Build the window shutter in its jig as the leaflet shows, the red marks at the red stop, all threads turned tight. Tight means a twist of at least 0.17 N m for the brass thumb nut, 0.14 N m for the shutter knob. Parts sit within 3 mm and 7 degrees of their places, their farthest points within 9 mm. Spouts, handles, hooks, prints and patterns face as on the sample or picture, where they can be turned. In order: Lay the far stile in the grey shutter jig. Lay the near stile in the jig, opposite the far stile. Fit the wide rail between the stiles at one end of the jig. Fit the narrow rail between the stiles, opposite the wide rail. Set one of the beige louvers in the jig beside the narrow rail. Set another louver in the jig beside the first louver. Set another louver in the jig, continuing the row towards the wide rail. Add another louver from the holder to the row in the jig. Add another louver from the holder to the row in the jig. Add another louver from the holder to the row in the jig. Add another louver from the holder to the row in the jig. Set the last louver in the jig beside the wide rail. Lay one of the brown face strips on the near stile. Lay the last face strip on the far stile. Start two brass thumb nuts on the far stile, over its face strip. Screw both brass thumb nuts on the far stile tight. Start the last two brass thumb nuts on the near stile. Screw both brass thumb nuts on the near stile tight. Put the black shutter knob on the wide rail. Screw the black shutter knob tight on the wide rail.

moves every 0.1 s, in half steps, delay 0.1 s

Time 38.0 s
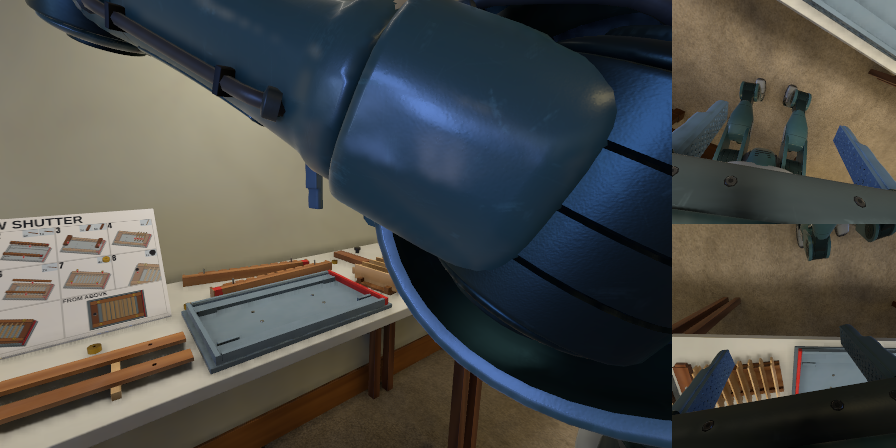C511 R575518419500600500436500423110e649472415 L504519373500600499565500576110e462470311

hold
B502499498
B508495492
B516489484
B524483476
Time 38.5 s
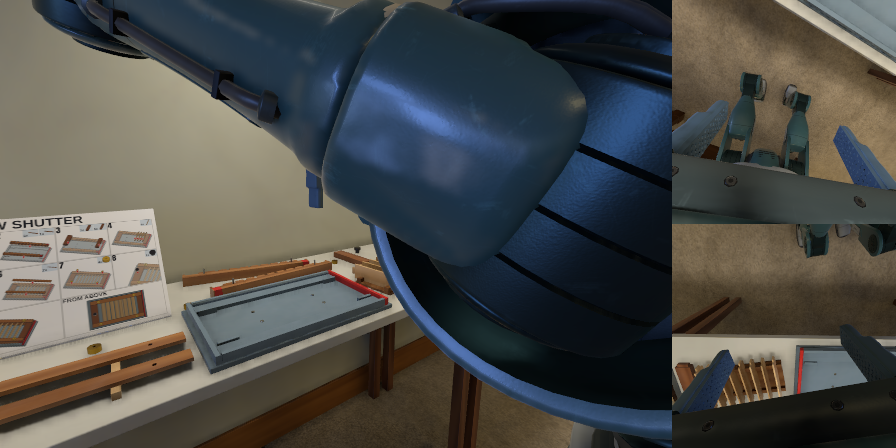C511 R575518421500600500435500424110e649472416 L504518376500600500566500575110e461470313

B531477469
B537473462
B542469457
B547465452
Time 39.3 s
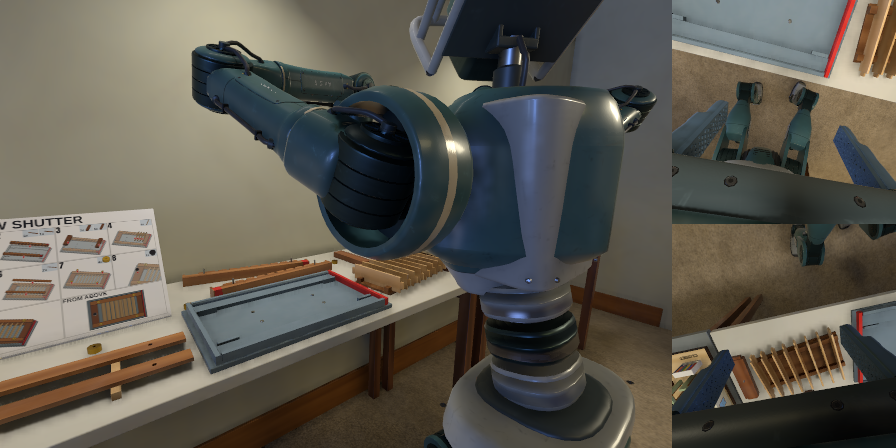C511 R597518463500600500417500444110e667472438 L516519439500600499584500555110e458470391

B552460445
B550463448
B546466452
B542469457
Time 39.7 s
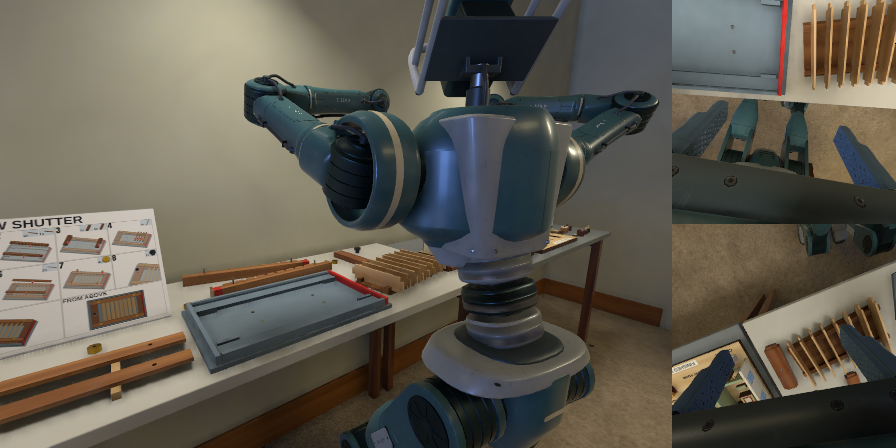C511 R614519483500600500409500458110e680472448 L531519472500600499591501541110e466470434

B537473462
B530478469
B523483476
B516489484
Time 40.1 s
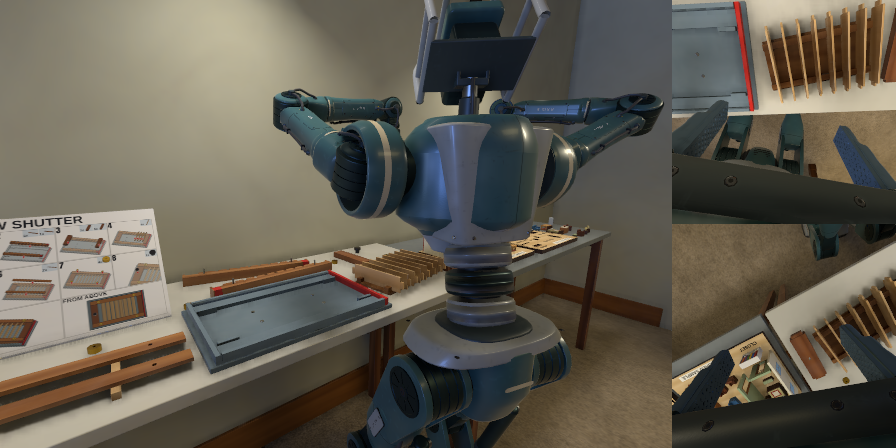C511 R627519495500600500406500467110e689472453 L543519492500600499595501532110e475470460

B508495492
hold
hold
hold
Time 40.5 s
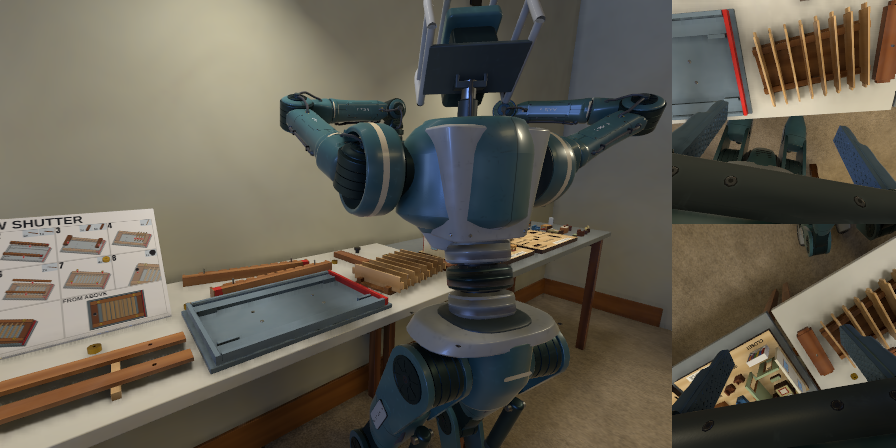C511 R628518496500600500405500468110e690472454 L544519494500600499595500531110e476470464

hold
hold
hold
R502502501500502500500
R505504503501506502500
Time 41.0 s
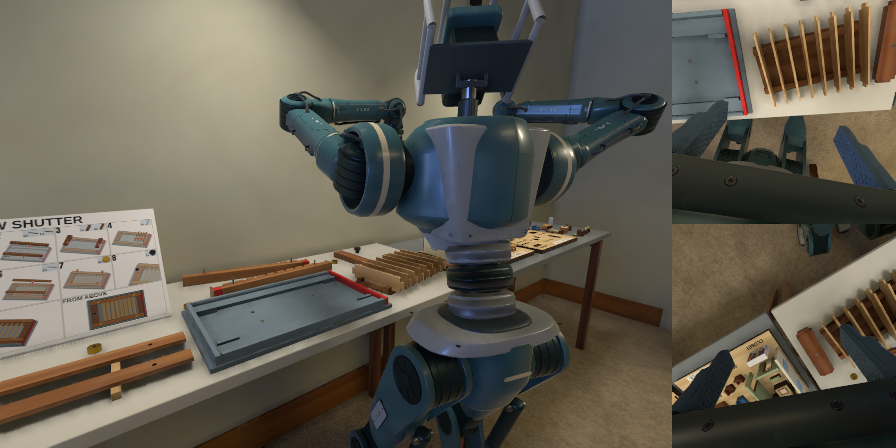C511 R628518496500600500405500468110e690472454 L544518494500600499595500531110e476470463

R508506506501512502500
R511508507501516504500
R514512510501520504500
R516516512500522506500
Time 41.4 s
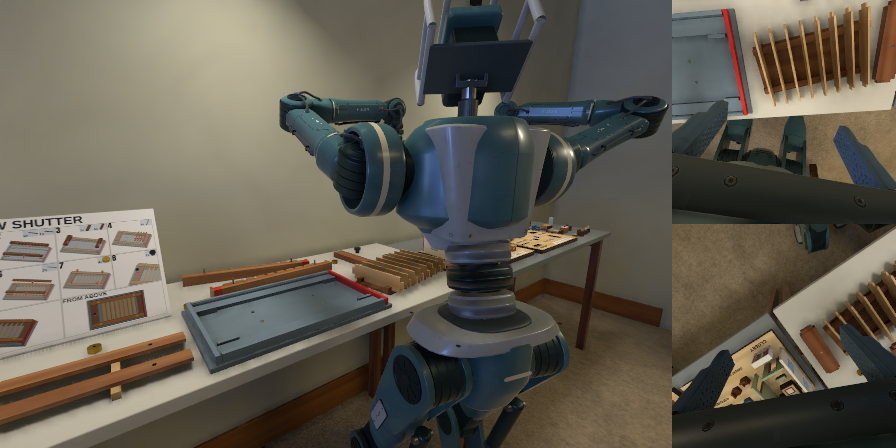C511 R630520497499600500403499476110e691474453 L544519494500600499595500531110e476470463

R517520514500526506500
R519524515500528506500e510528493
R519526515498532507500e513536496
R517530516498532507500e512538498
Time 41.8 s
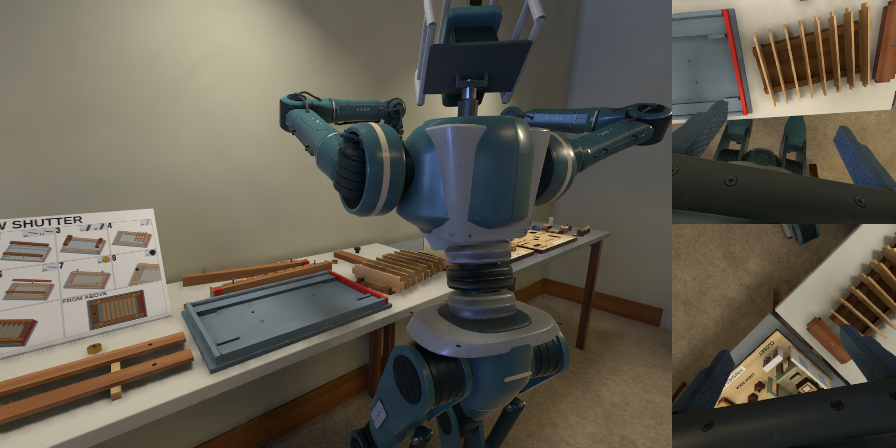C511 R633524500494600501400494494110e693479451 L544519494500600499595500531110e476470463

R515534516497534505500e511536501
R513538517495534506500e511540503
R510540518495534506500e509540508
R505544517495532506500e507542510
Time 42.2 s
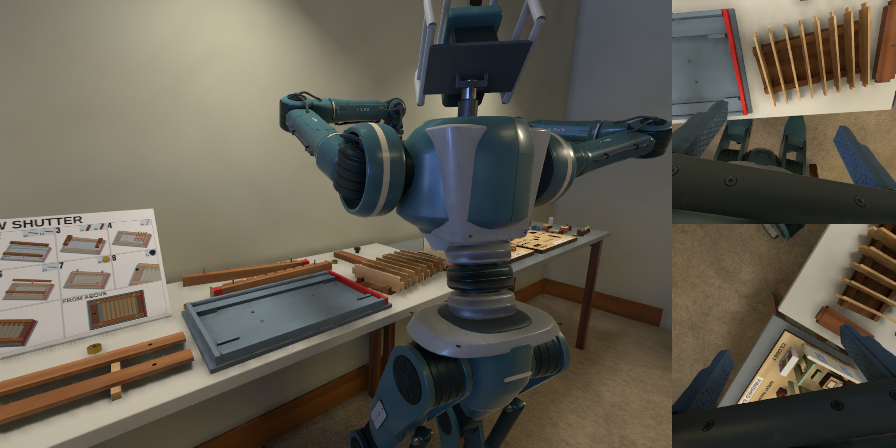C511 R636531503489599501402489519110e696488452 L544518494500600499595500531110e476470463

R501544516495532504500e505542515
R499546517494532502500e503540518
R497546518494530502500e500538521
R493544517494528500500e499530523
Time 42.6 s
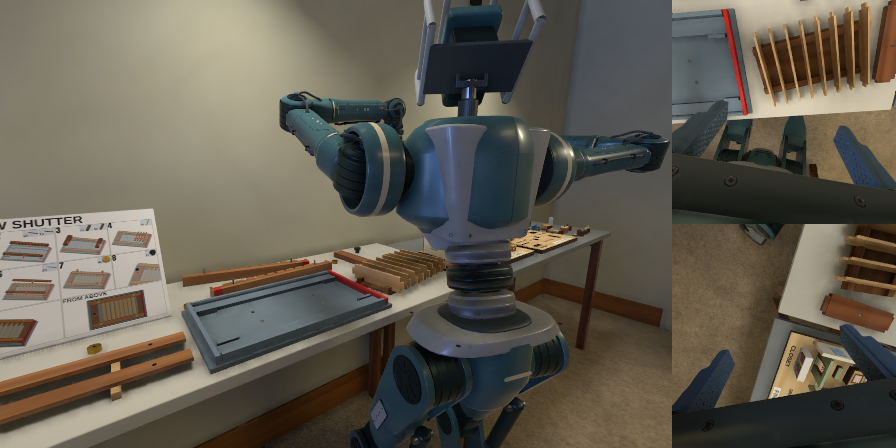C511 R637540507486599500410488542110e697496455 L544519494500600499595500531110e476470463

R490544516493526498500e499528525
R490542514495524497500e497524526
R490540516496524495500e496520526
R490536516498522494500e494514527
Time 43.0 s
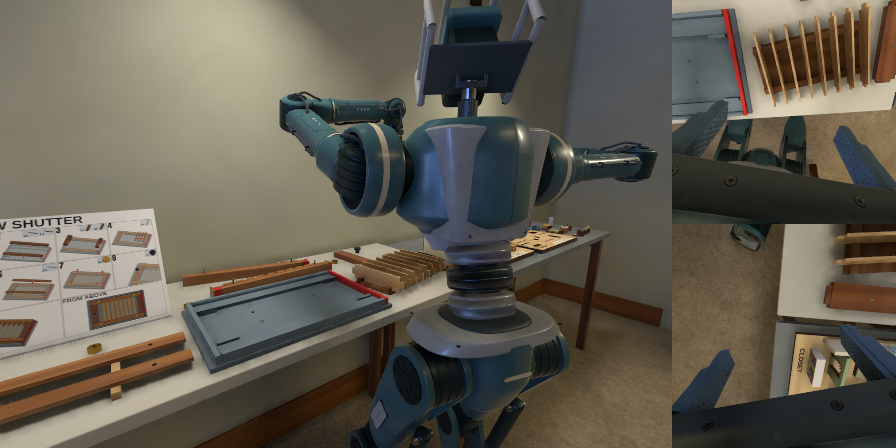C511 R635550511487599498421491561110e696503461 L544518494500600499595500531110e476471463

R491534513498520494500e494512527
R493530512498518492500
R495526512500516492500
R495524510500514492500
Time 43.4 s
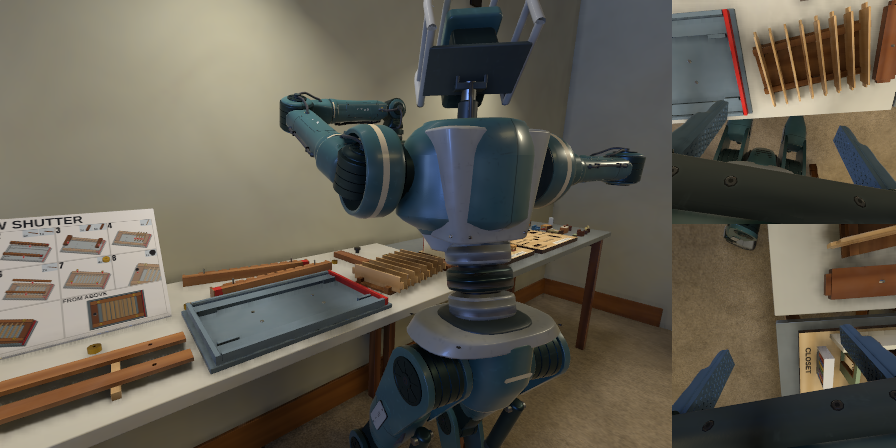C511 R633556514491600498429495571110e695505465 L544519494500600499595500531110e476471463

R497520509501512491500
R499516509502510493500
R500514506500510494500e495496512
R502510506501508496500e497494509
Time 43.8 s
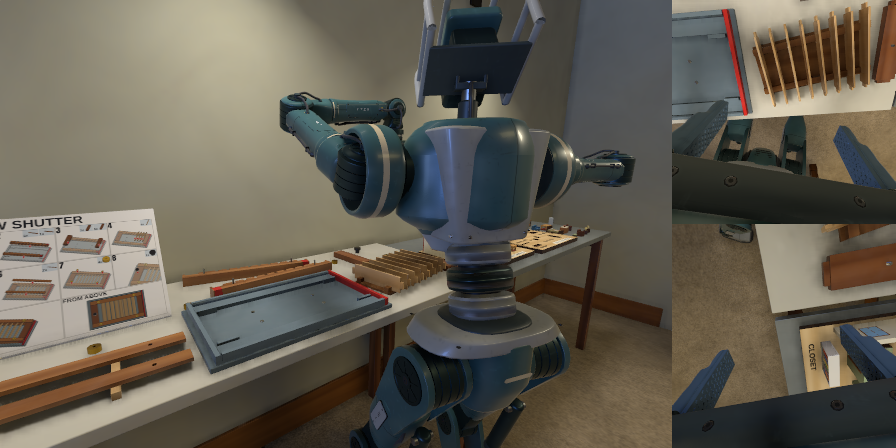C511 R632561516497600499436498577110e693506469 L544519494500600499595500531110e476471463

R502508506501506496500e497498505
Re499504502
R501502502
hold
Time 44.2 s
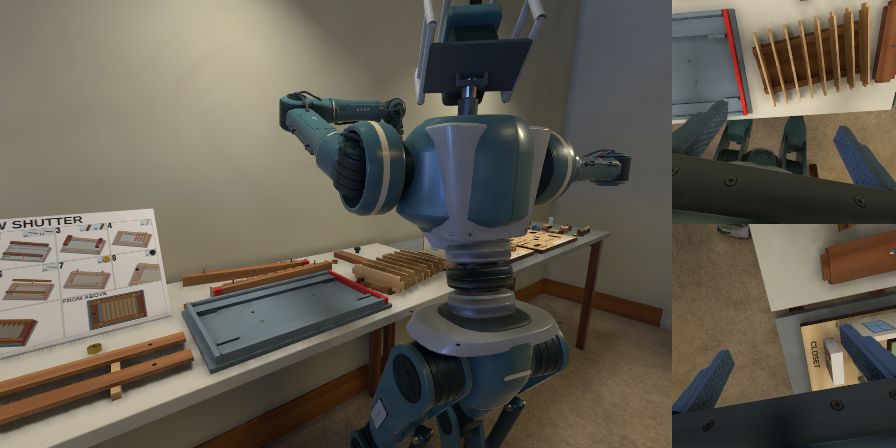C511 R632563517499600499440500580110e692506471 L544519494500600499595500531110e476470463

hold
hold
L490508501500494500460
L476518503500486500460
L456530505500474500460
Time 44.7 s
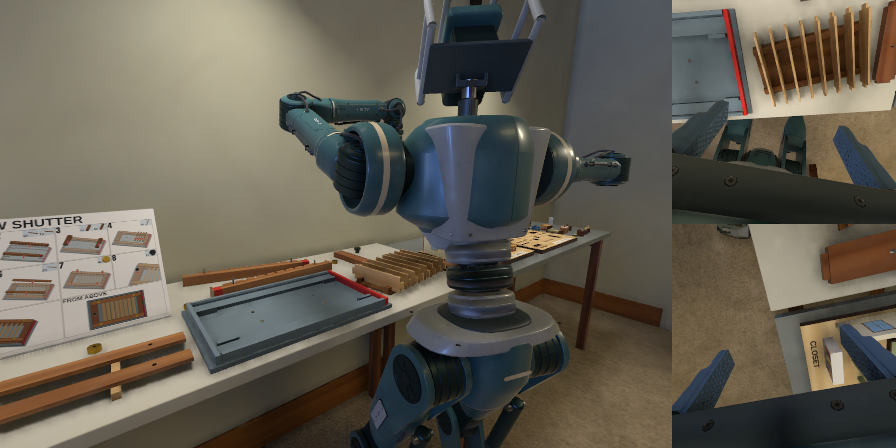C511 R633563517499600499440500580110e692506471 L544519494500600499595500532105e475470463

L439542504500462500460
L424552504500454500500
L416556505500450500500
L414558505500448500500e443524459
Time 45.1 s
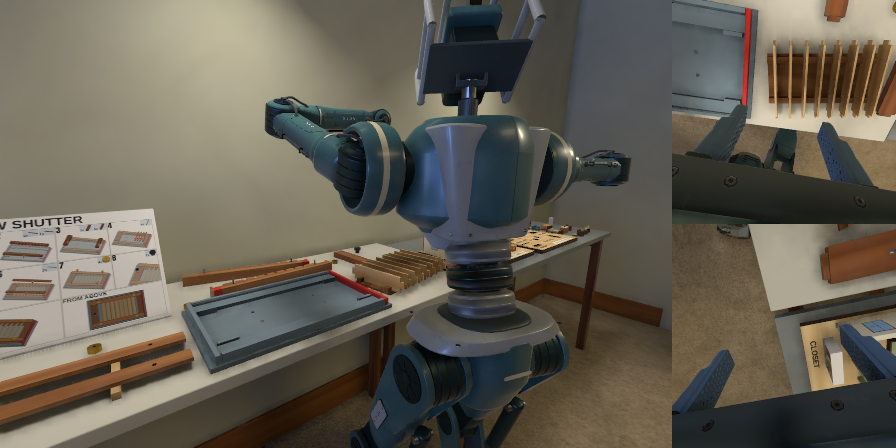C511 R632563517499600499440500580110e692506471 L531528495500600499583500555069e465475458

L412560506500446500500
L414560505500446500500
L412560506500446500500
L412558506500446500500
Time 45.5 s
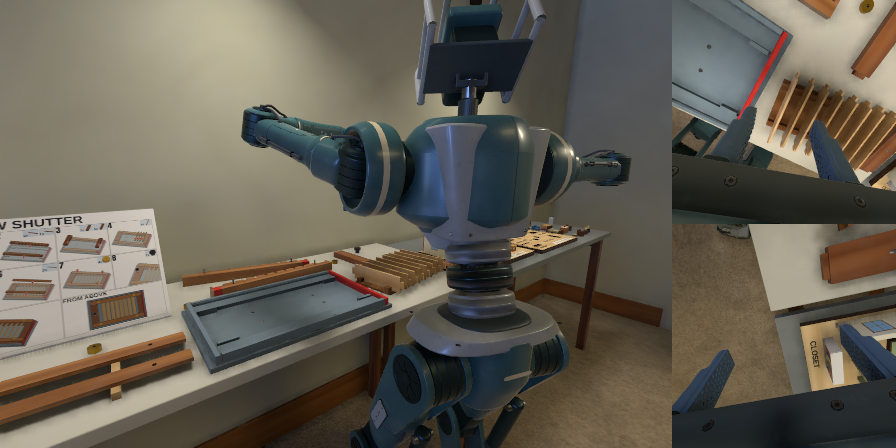C511 R632563517499600499440500580110e692506471 L511542496500600499552500585056e451483447

L414558505500448500500
L413558504501448502500
L414560505501448502500e474524462
L412560506500446500500e476524463
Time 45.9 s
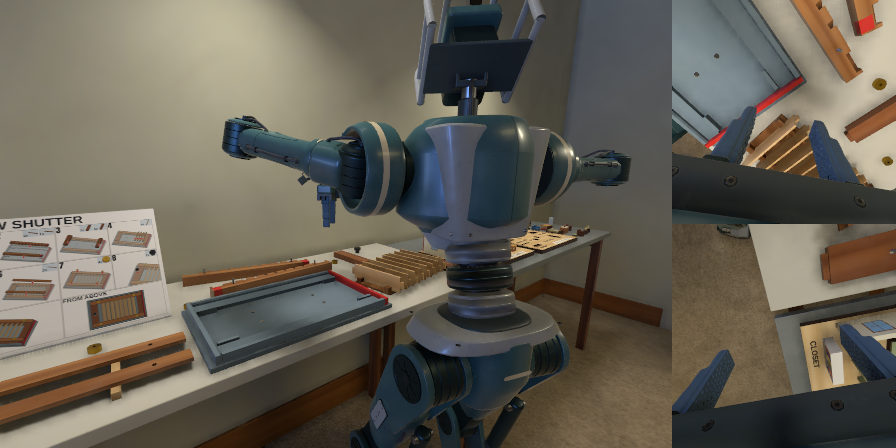C511 R632563517499600499440500580110e692506471 L495553497500600499521500598056e446489440

L412558506500446500500e479524467
L412558506500448500500
L414560505501448502500
L416556505501450502500
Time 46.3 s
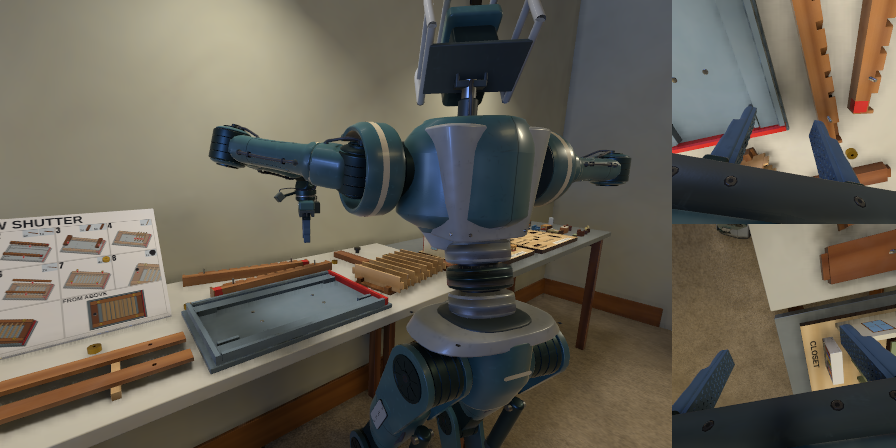C511 R632562517499600499440500580110e692506471 L476565498501600499481501598056e441494433

L422554505500452500500
L432546504500460500500
L447536504501468502500
L463524503501478502500
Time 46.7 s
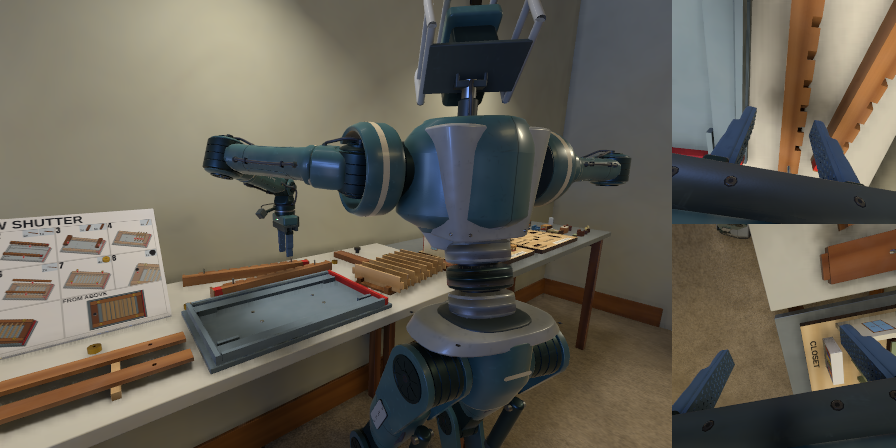C511 R632563517499600499440500580110e692506471 L459577499500600499449501586056e439499430

L477516501500486500500
L487508500502492499500
hold
hold
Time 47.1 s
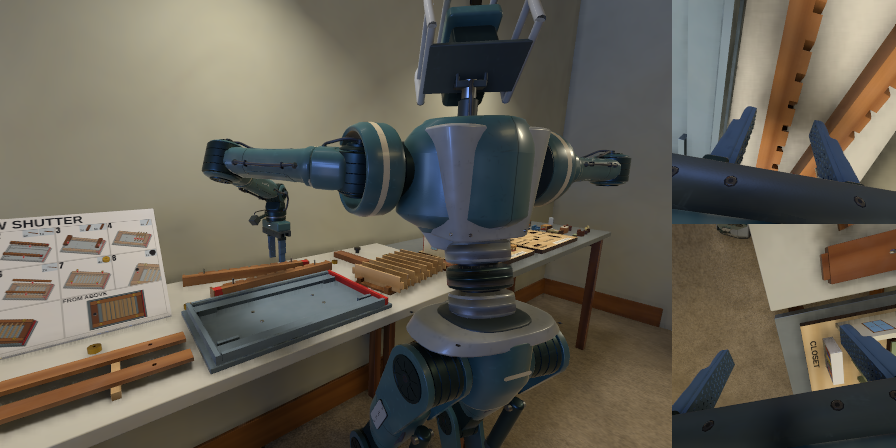C511 R632563517499600499440500580110e692506471 L453581499500600500439500579056e439501429

hold
L502512499
L502528499
L501544498
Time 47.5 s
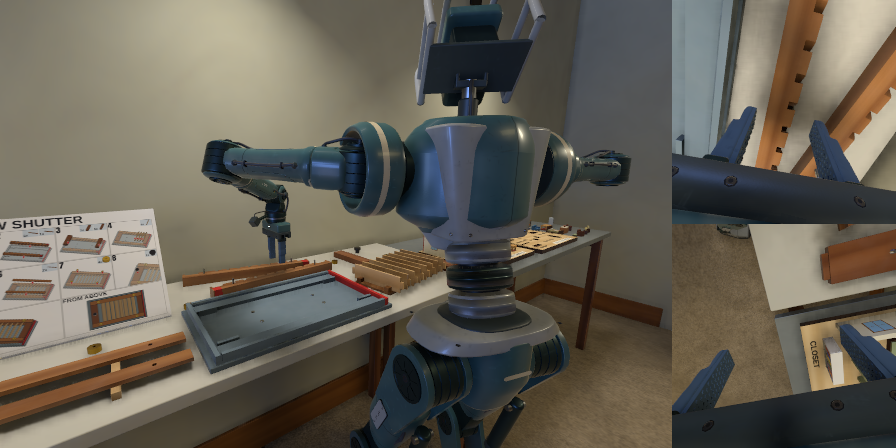C511 R632563517499600499440500580110e692506471 L454582499500600500438500579056e439502429

L499550498
L499550498
L500540500e504510513
L501530502500500500500
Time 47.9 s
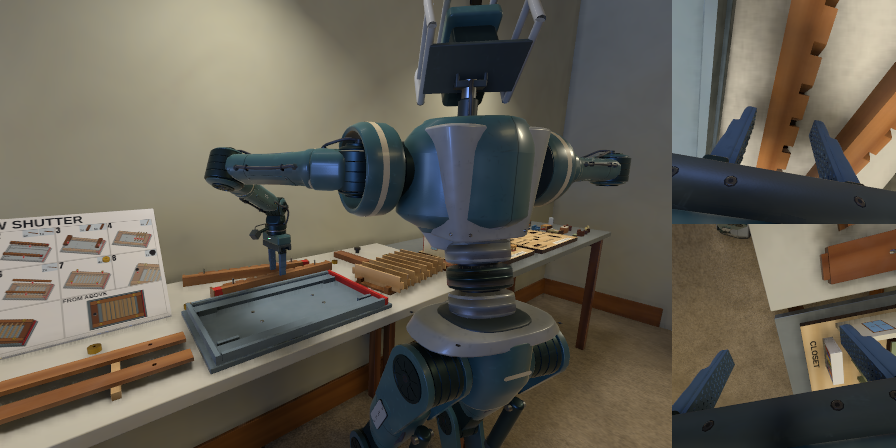C511 R632563517499600499440500580110e692506471 L454592499500600500439500579056e439505431

L502524501
L502514499
hold
hold
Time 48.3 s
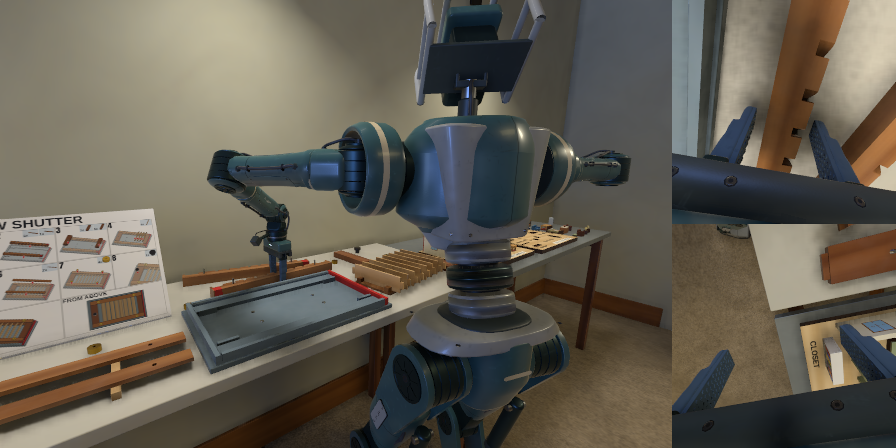C511 R632563517499600499440500580110e692506471 L454597499500600500439500579056e440507433

hold
L500500500500500500460
L500500500500500500460
L500500500500500500460
L500500500500500500460
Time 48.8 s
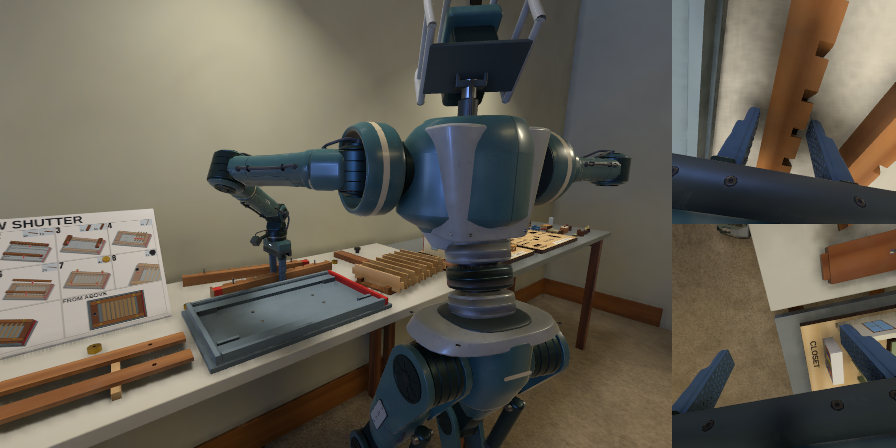C511 R632563517499600499440500580110e692506471 L454597499500600500439500579045e440507433

L500500500500500500464
hold
L500498500
L500484500
L500466500
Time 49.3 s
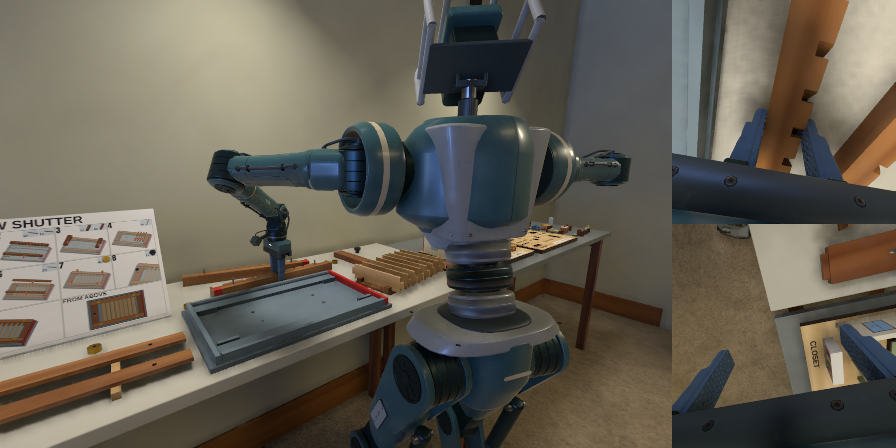C511 R632563517499600499440500580110e692506471 L454597499500600500439500579036e440507433

L500440500500492500500
L501424496500482500500
L500428487500466500500
L500448481500452500500
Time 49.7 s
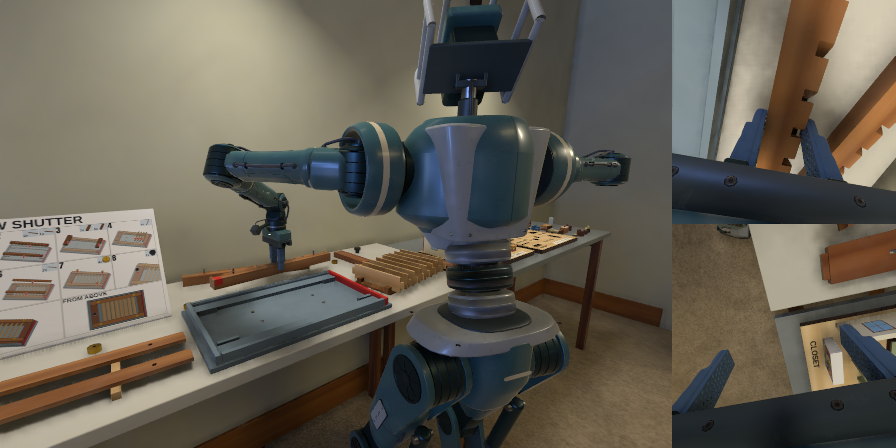C511 R632563517499600499440500580110e692506471 L454586498500600500434500575036e439503430

L502470479500440500500
L501486477500434500500e494488475
L501494475500430500500e494490475
L501496475502430499500
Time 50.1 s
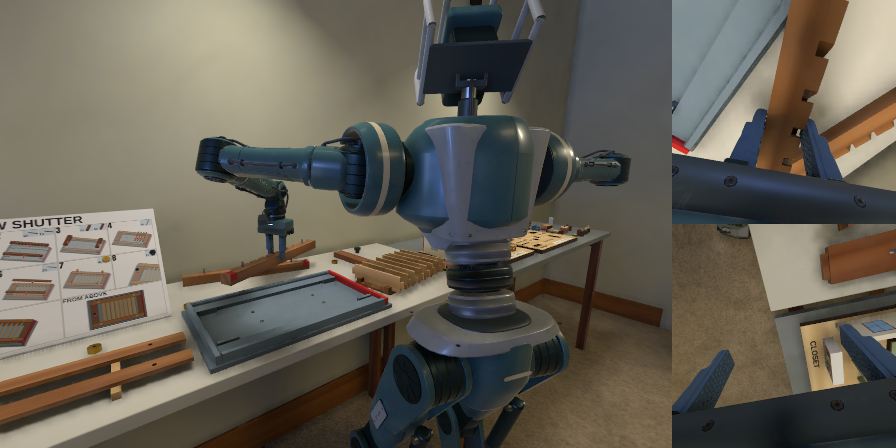C511 R632563517499600499440500580110e692507471 L454578493500600500406500535036e437500423

L501496477502430499500
L501496477499432498500
L501494477499432498500
L501496475500430500500
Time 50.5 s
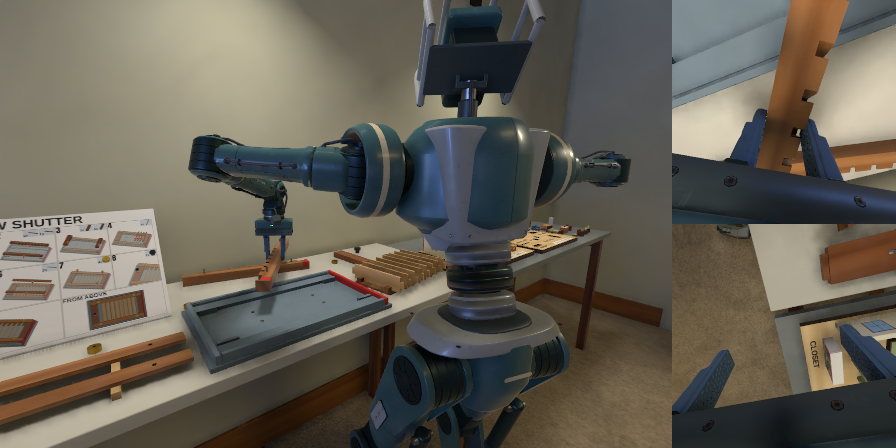C511 R632563517499600499440500580110e692507471 L454578488500600500401500484036e436500417

L501496475500430500500e496494474
L501496475500430500500
L501494477500430500500
L501496475500432500500
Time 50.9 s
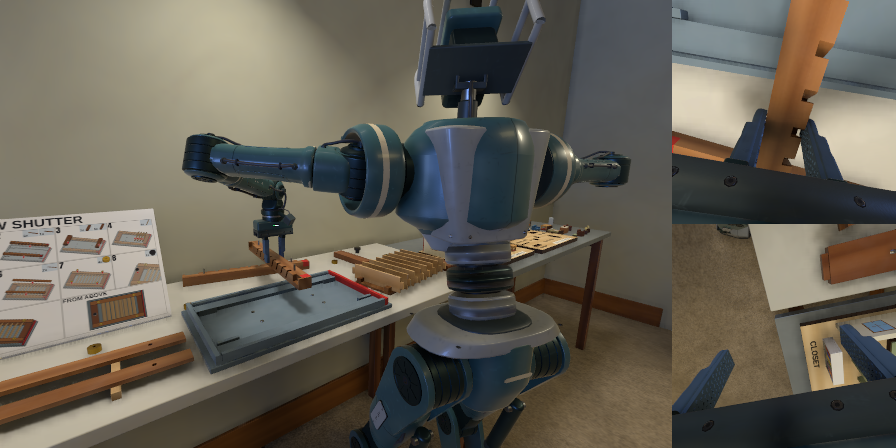C511 R632563517499600499440500580110e692507471 L454577483499600500422500437036e435500412

L501496475500430500500
L501496475500430500500
L501494475500430500500
L501496475500430500500
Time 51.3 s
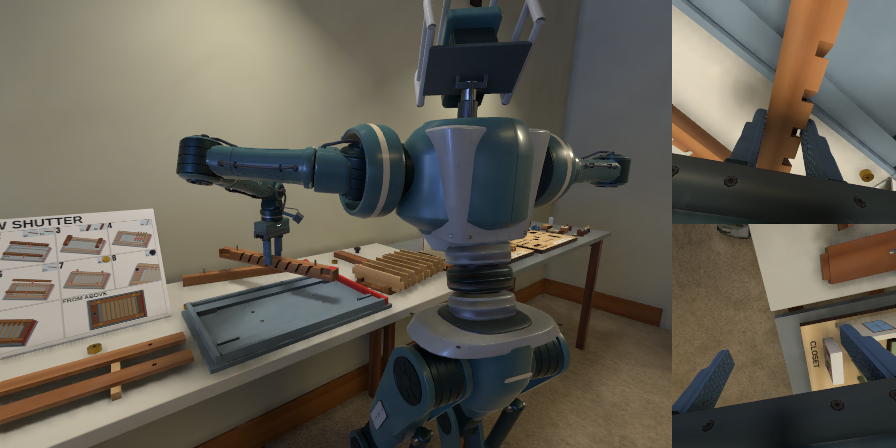C511 R632563517499600499440500580110e692507471 L454576478499600500463500407036e435501407

L501496475498430501500e498500480
L501496475498430501500e500498479
L501496475500432500500e500502479
L501498475500434500500e501508477
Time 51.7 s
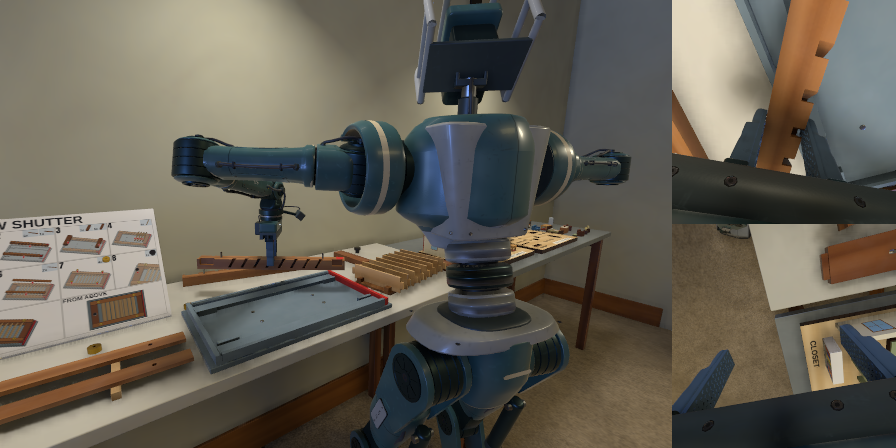C511 R632562517499600499440500580110e692506471 L454576473498600499508499400036e435501403

R500498500502500499500 L500498479500442500500e502500480
L501506483500452500500
L501520489500468500500
R500500500 L500538492500480500500
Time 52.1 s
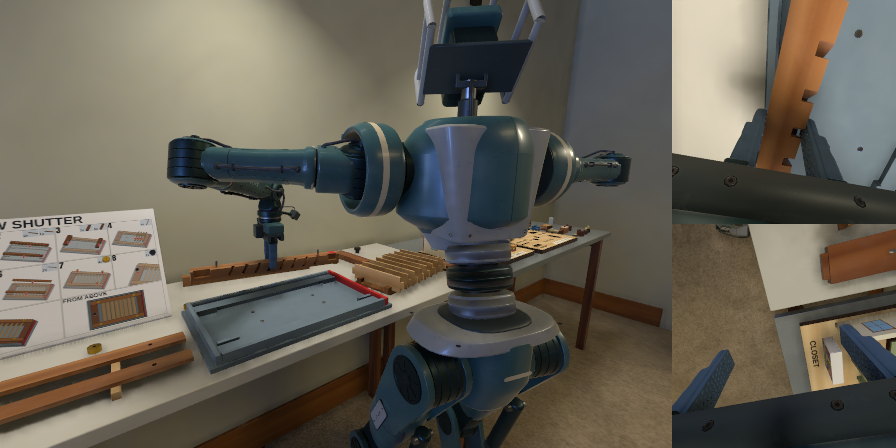C511 R632563517500600500440500580110e692506471 L454576468498600498549499413036e435502399

L499540496
L499530498500498500500
L500514500
L500504500
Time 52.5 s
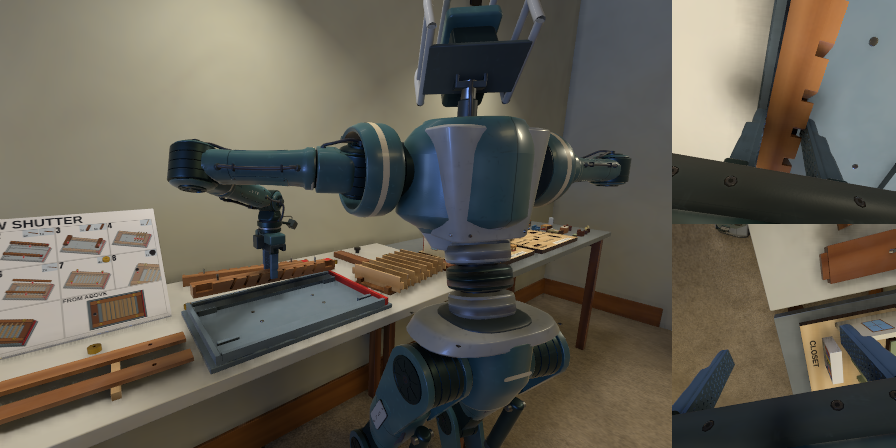C511 R632563517500600500440500580110e692506471 L454584467498600498557499418036e435504400

hold
hold
L500498500500498500500
L500500500
L500508500
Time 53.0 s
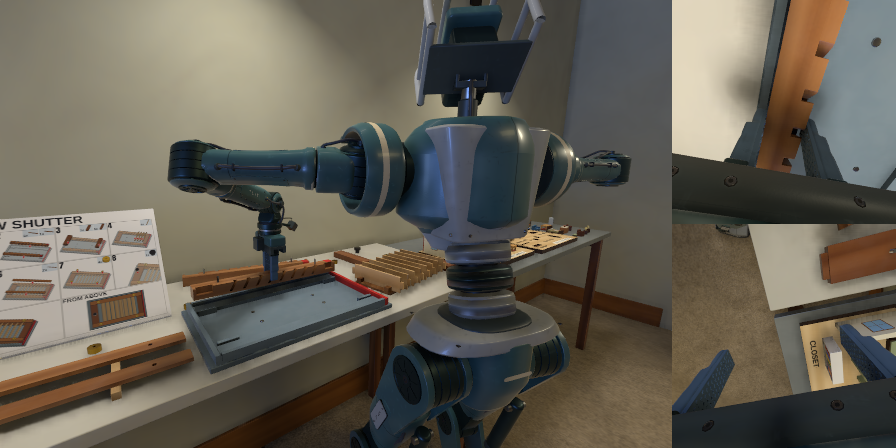C511 R632563517500600500440500580110e692506471 L454584467498600498558499418036e435504400

L499518498
L500518500
L499512502
L501508502
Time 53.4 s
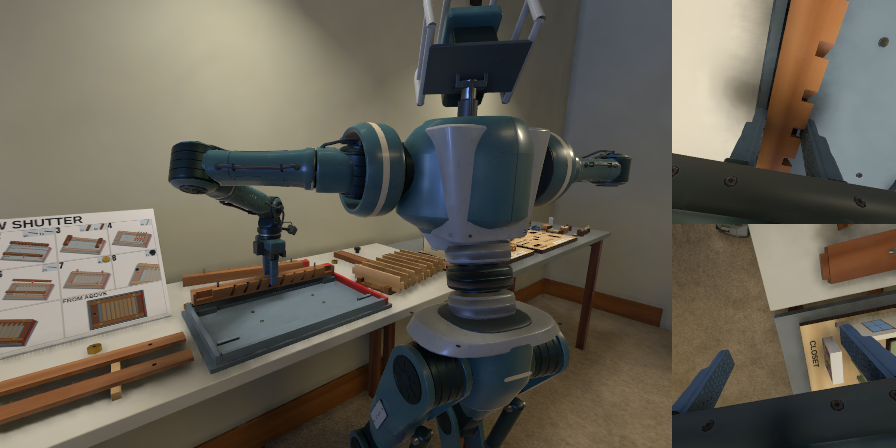C511 R632563517500600500440500580110e692506471 L454588467498600498558499418036e435504402

L501506502
L503504503
L506502505
L503504503502498499500
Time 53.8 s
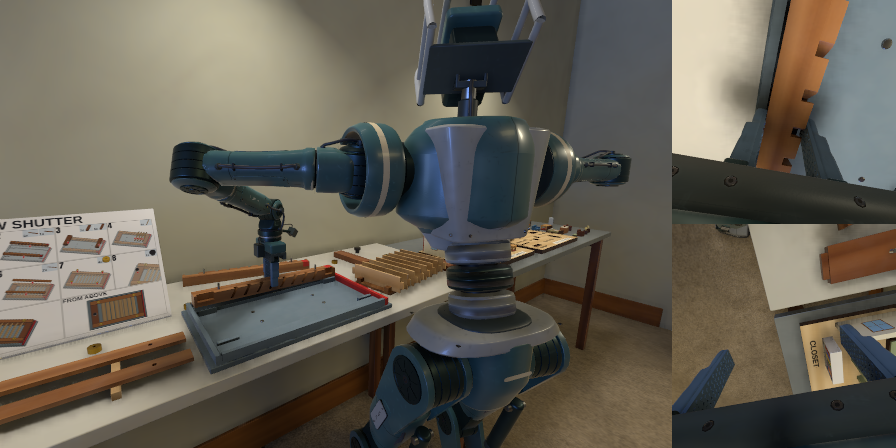C511 R632563517500600500440500580110e692506471 L455589468499600498557499418036e435504402

L501506504501498498500
L501508502501498498500
L500506500
hold
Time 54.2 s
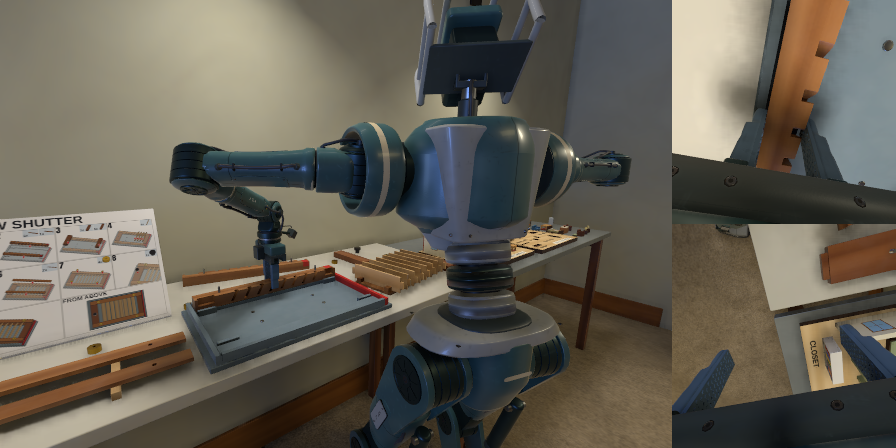C511 R632563517500600500440500580110e692506471 L455591467500600498558499418036e435505402

L500500500502500499500
hold
hold
L500502500501500498520
hold
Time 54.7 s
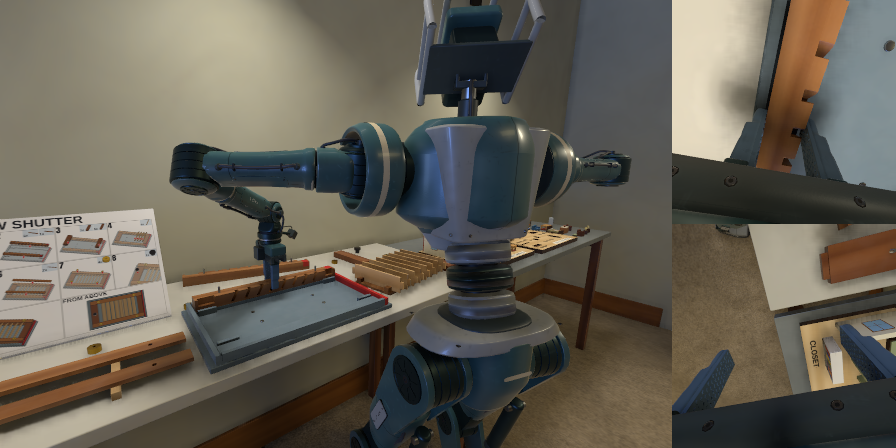C511 R632563517500600500440500580110e692506471 L455591467500600499558499418036e435505402

L499502498500500500500
hold
L502498499
L500486500
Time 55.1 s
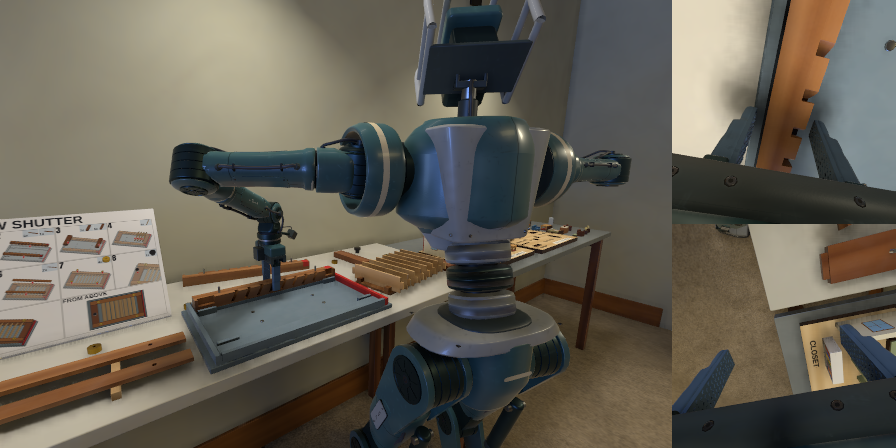C511 R632563517500600500440500580110e692506471 L455591467500600499558499418056e435505402

L501472502
L501456502
L499448504
L492448515
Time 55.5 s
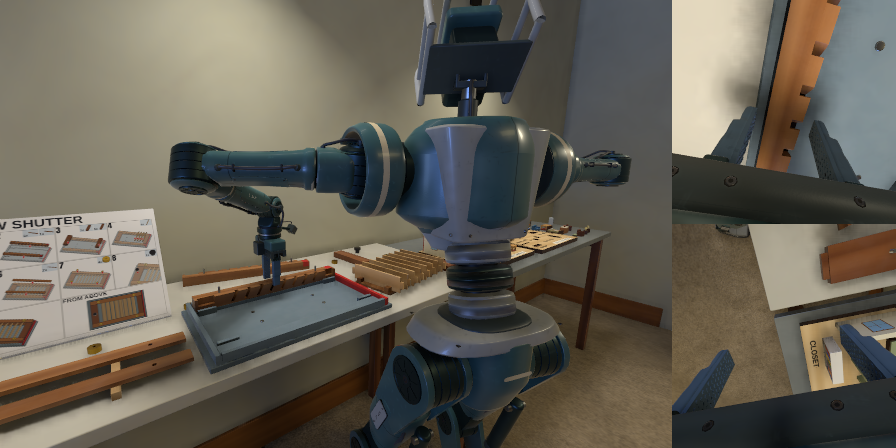C511 R632563517500600500440500580110e692506471 L455586468500600499558499418056e435504400

L486460529498502501500
L474478552498504501500
L465494569500506500500e502482560
L456500582500508500500
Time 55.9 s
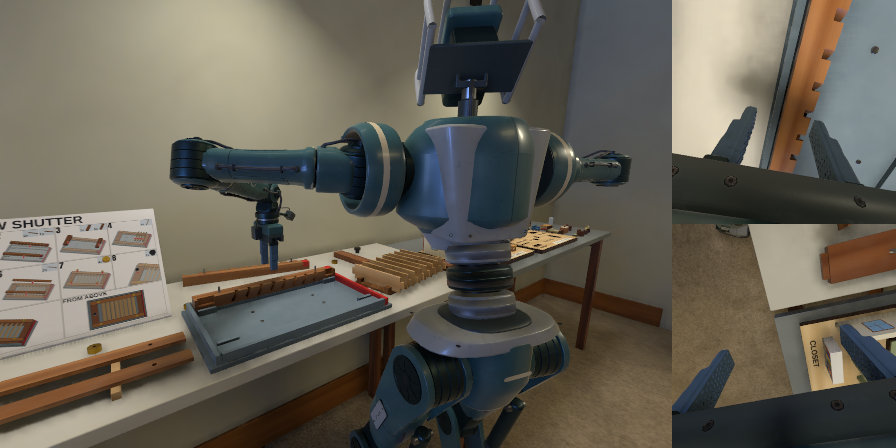C511 R632563517500600500440500580110e692507471 L451577476500600499556499417056e435501407

L452500588501510502500
L448500591501510502500
L448500589502510499500
L447500587502510499500
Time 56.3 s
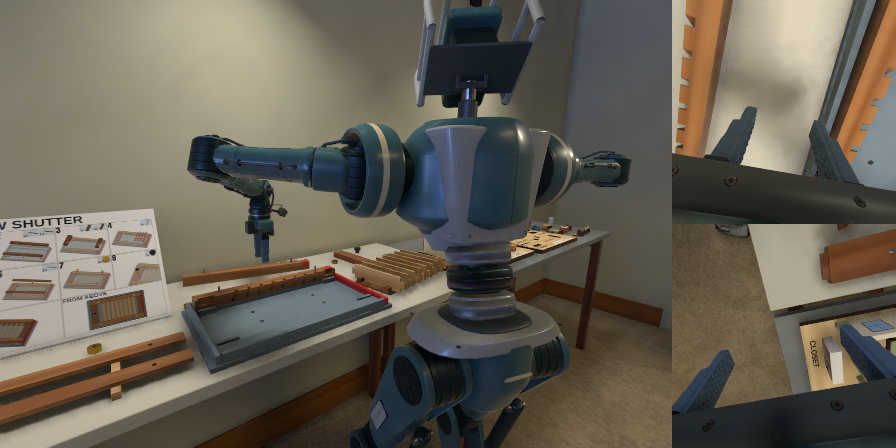C511 R632563517500600500440500580110e692507471 L442577492500600498551499414056e437500420

L449502578501510502500
L455502566501510502500
L463502549502510499500
L471502534502508499500
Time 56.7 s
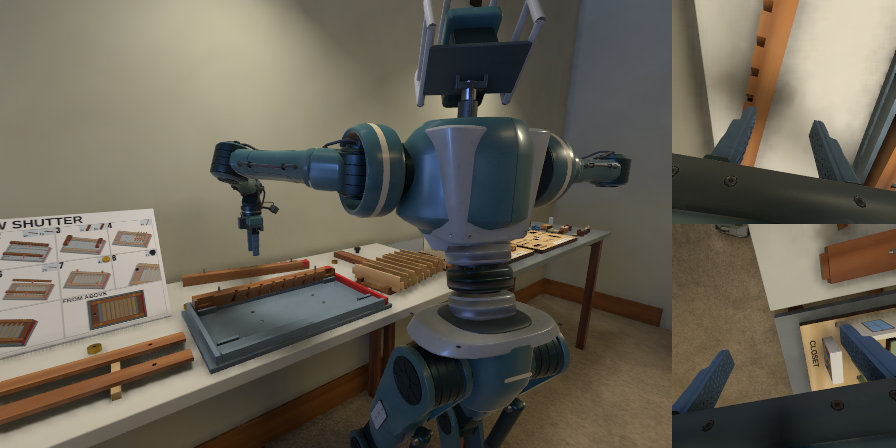C511 R632563517500600500440500580110e692507471 L431578508500600499544499410056e442502437

L479504521
L489510512501502502500
L495516504
L498514501
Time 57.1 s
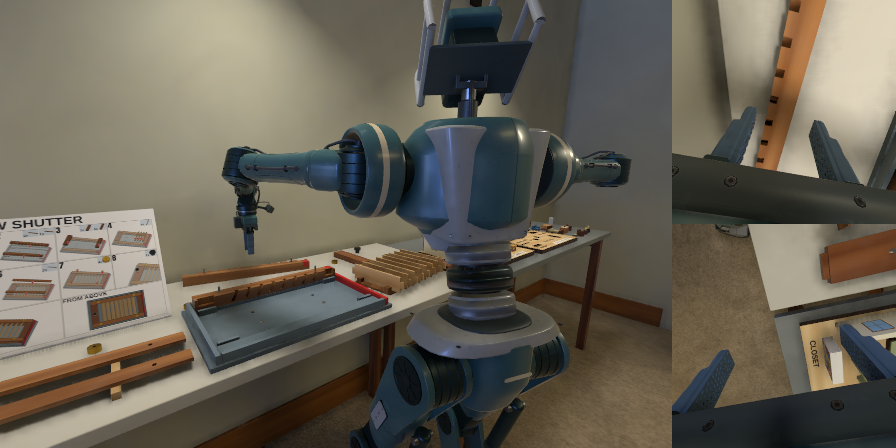C511 R632563517500600500440500580110e692507471 L427579514500600499541499409056e445505444

hold
hold
hold
L500512500
L500528500
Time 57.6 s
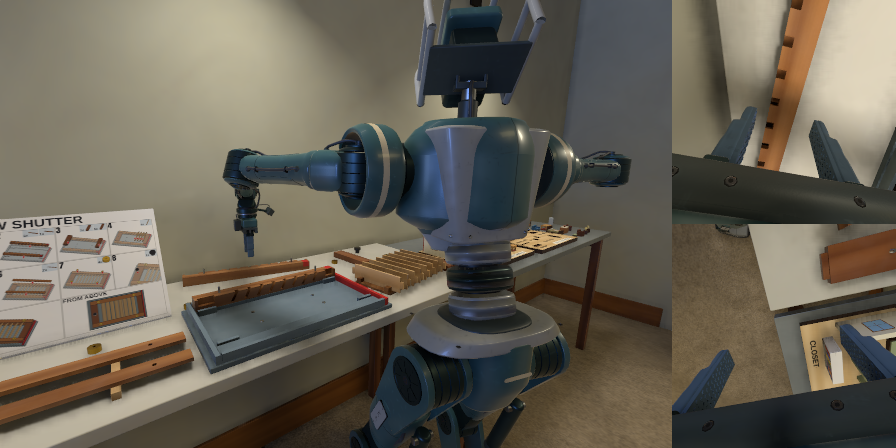C511 R632563517500600500440500580110e692507471 L427580514500600500541500409056e445506444

L502546501
L502552501
L502550499
L500540500
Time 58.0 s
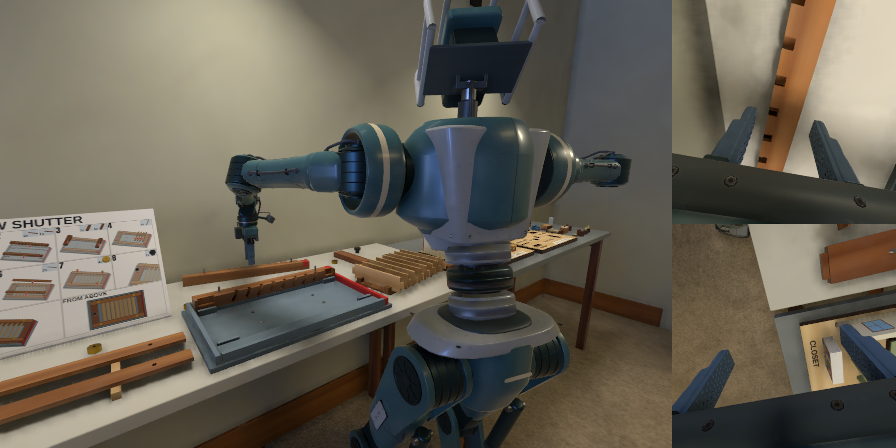C511 R632563517500600500440500580110e692507471 L427589514500600499541499409056e446510445

L500532500
L498524501
L500514500
hold
